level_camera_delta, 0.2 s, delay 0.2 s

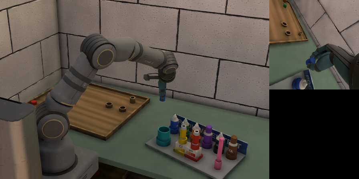R 127 675 1341, 2 100 0, 7 -1 100, 16, tips 13 24 105, 20 53 105, 6 53 105. Base. Camera 1692, 1 44 90, 100 -2 0

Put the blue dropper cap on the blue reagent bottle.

R550529458499500499485t501510498i500496499m500496498 B500500500
